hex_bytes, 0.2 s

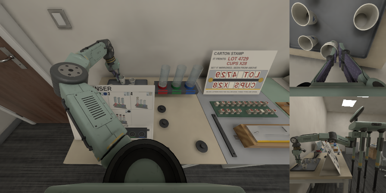R -205 492 605, 15 99 1, -99 15 -7, 4. Base. Head 0 50. Camera 554, 0 77 64, 100 0 0

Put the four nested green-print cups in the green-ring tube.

8177B373D800800800FFF800800800800800
